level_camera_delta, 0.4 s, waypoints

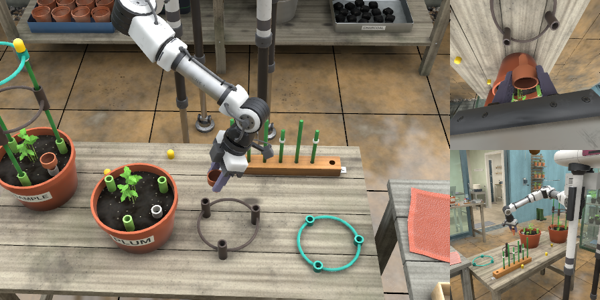R -53 1000 757, -41 91 -11, 26 -1 -97, 40. Base. Camera 1218, -2 76 65, 100 3 0

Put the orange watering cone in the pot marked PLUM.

R362478465500520501494
